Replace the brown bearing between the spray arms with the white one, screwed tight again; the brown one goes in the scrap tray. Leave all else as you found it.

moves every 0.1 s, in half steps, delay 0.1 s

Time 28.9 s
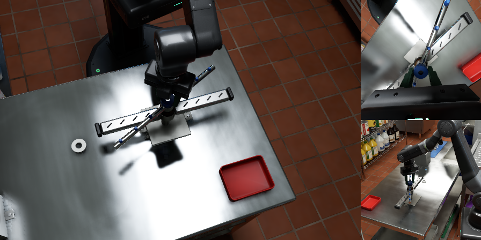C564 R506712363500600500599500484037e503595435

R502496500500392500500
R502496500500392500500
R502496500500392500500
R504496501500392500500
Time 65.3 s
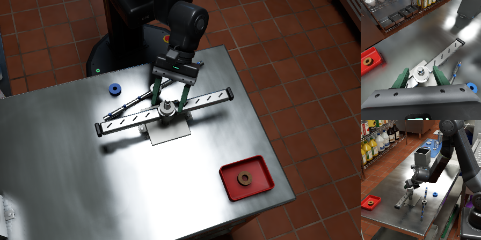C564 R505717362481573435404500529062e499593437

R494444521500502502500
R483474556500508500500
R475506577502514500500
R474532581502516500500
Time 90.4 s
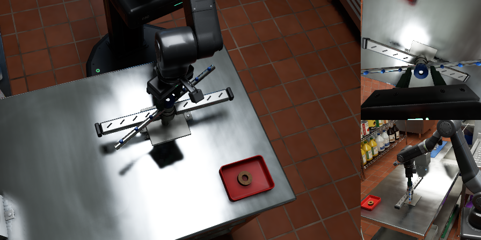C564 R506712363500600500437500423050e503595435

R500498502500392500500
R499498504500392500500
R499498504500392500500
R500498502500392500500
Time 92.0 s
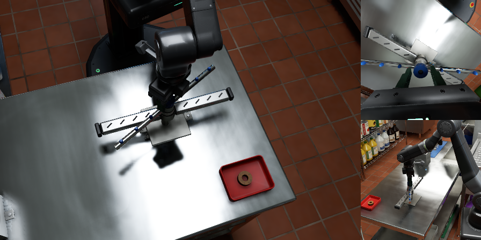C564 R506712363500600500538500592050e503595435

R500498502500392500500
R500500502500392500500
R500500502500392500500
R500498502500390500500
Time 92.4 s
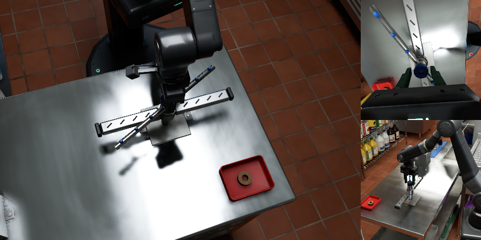C564 R506712363500600500467500594050e503595435

R502498502500416500500
R502498502500462500500
hold
hold
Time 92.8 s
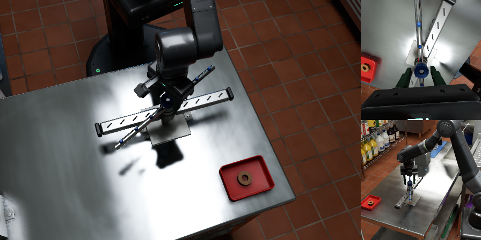C564 R506712363500600501427499568050e503595435

R499498504498500500460
R499498504498500500460
R500498502500500500460
hold
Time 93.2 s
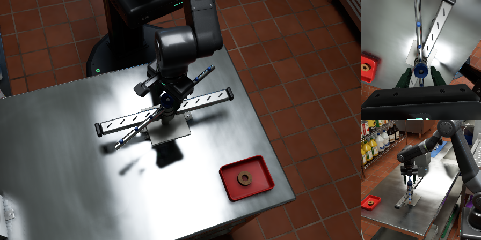C564 R506712363500600500427500568035e503595435

R500500500500500500465
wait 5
R500500500500546500500
R500500500500592500500
R500500500500608500500
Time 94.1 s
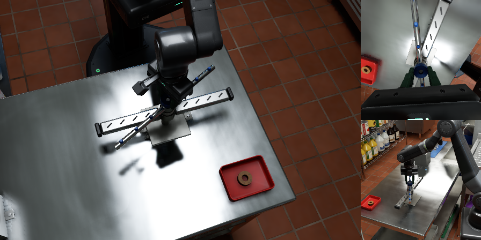C564 R506712363500600500445500583034e503595435

R500500502500610500500
R500500502500610500500
R500500502500610500500
R500500502500608500500
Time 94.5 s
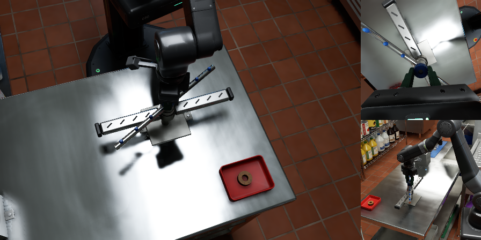C564 R506712363500600500525500597034e503595435

R500500502500608500500
R500500502500608500500
R500500502500608500500
R502500502500608500500
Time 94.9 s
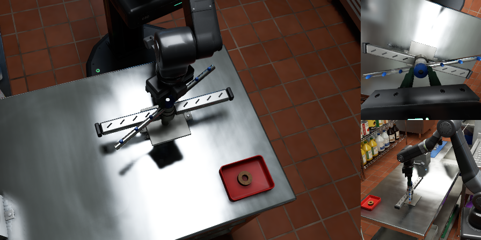C564 R506712363500600500583500555034e503595435

R502500502500608500500
R502500502500608500500
R502500502500608500500
R502500502500608500500
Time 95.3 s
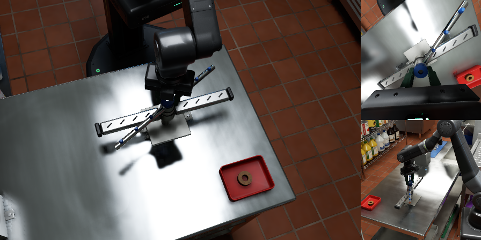C564 R506712363500600500594500466034e503595435

R502500502500610500500
R502500502500610500500
R502500502500608500500
R504500503500608500500
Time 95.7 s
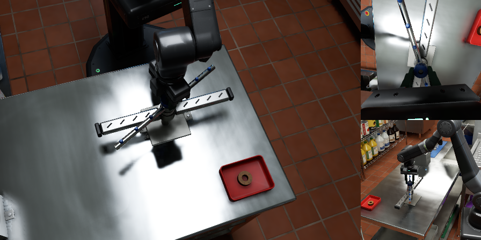C564 R506712363500600500537500407034e503595435

R504500503500608500500
R504500503500608500500
R504500501500608500500
R504500501500608500500
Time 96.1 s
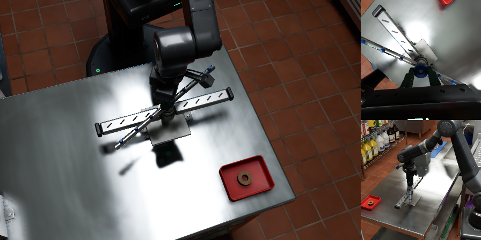C564 R506712363500600500457500410034e503595435

R502500500500600500500
R502500500500562500500
R502500500500522500500
hold
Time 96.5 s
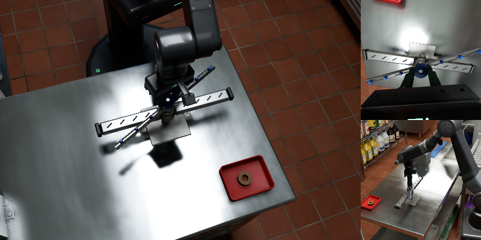C564 R506712363500600500414500449034e503595435

hold
R502500500500498500516
hold
hold
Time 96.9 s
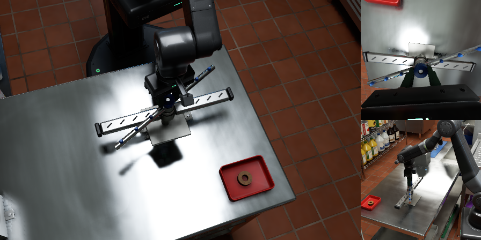C564 R506712363500600500414500450035e503595435

hold
R500498502500492500500
R500498502500454500500
R499498504500412500500
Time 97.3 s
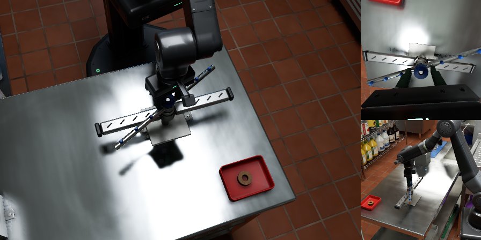C564 R506713363500600500423500437050e503595435

R501498504500394500500
R502498502500392500500
R500498502500392500500
R500498502500392500500
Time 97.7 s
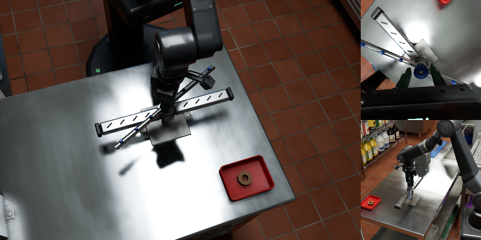C564 R506712363500600500494500400050e503595435

R500498502500392500500
R500498502500392500500
R500498502500392500500
R500498502500392500500
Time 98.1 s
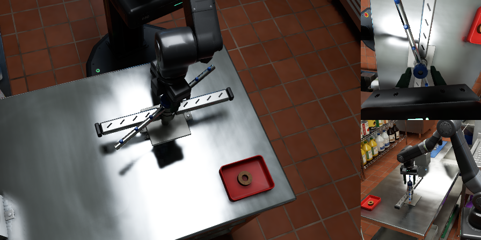C564 R506712363500600500570500428050e503595435

R500498502500392500500
R500500502500392500500
R500500502500392500500
R499498504500392500500
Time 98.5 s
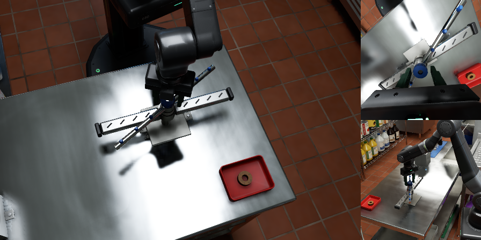C564 R506712363500600500600500493050e503595435

R499498504500392500500
R500498502500392500500
R502498502500392500500
R502498502500392500500
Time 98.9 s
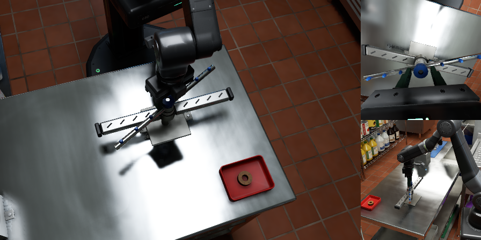C564 R506712363500600500565500576050e503595435

R500498502500392500500
R500498502500392500500
R500500502500392500500
R500500502498392500500
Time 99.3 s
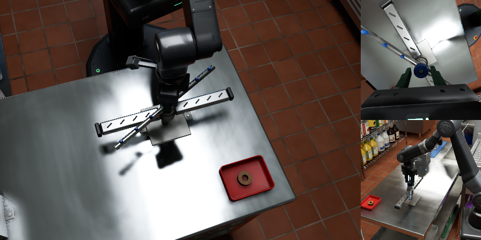C564 R506712363500600501498499600050e503595435

R500498502498392500500
R499496504500398500500
R499498504500438500500
R500500502500480500500
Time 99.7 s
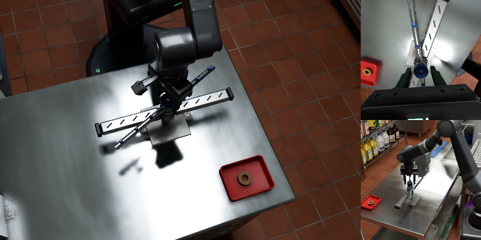C564 R506712363500600500427500569050e503595435

hold
R500498502500500500460
R500498502498500500460
R502498502498500500460
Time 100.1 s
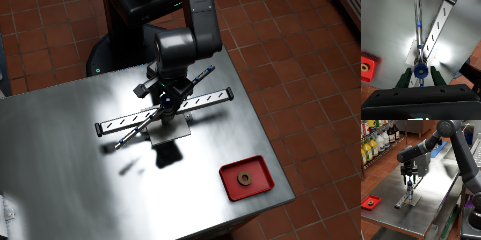C564 R506712363500600500426500568050e503595435

hold
R502498502500500500463
hold
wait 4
R502498502500546500500
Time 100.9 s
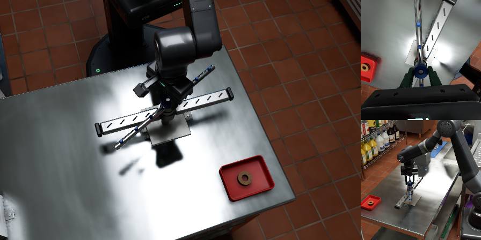C564 R506712363500600500426500568037e503595435

R502498502500594500500
R502498502500608500500
R502498502500610500500
R502498502500610500500
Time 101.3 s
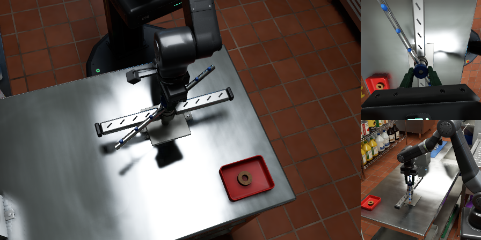C564 R506712363500600500483500599037e503595435

R502498502500610500500
R502498502500610500500
R502498502500610500500
R502498502500610500500
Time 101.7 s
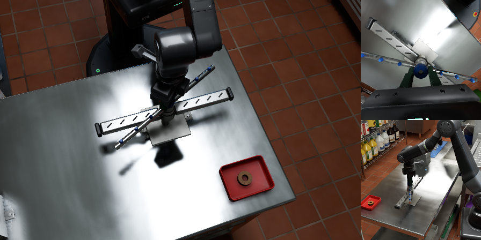C564 R506713363500600500562500579037e503595435

R502498502500610500500
R502498502500610500500
R502498502500610500500
R502498502500610500500
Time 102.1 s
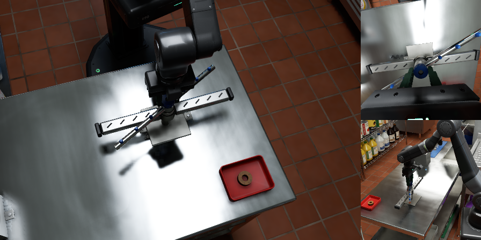C564 R506713363500600500600500507037e503595435

R502498502500610500500
R502498502500610500500
R502498502500610500500
R502498502500610500500
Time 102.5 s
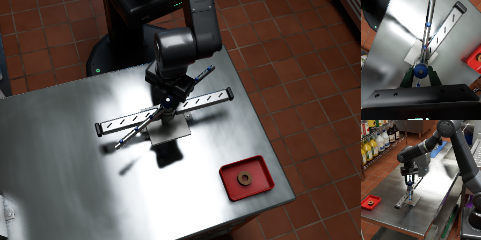C564 R506713363500600500579500439037e503595435

R502498502500610500500
R502498502500610500500
R502498502500610500500
R502498502500610500500
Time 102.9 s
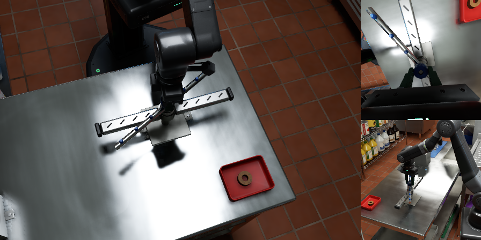C564 R506713363500600500497500400037e503595435

R502498502500608500500
R502498502500608500500
R502498502500602500500
R502498502500564500500
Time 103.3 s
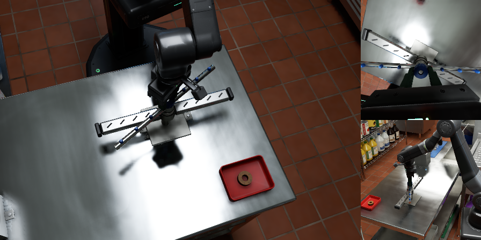C564 R506713363500600500432500427037e503595435

R502498502500524500500
hold
hold
R502498502500500500513
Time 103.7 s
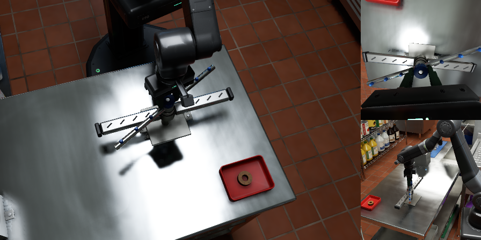C564 R506713363500600500414500449037e503595435

hold
hold
hold
hold
hold
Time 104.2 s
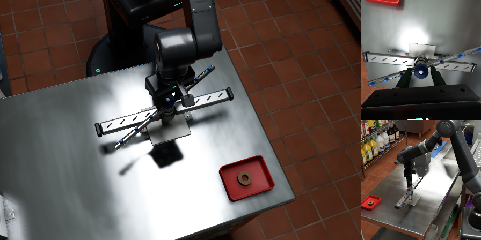C564 R506713363500600500414500449050e503595435

R500498502500494500500
R500498502500456500500
R500498502500416500500
R500498502500398500500
R500498502500396500500
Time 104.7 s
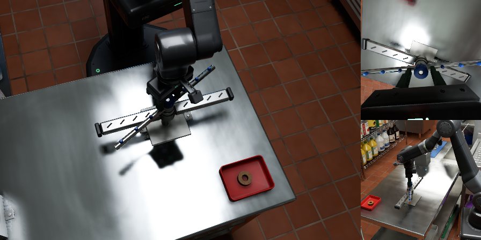C564 R506713363500600500443500418050e503595434

R500498502500396500500
R500500502500396500500
R500500502500396500500
R499498504500396500500
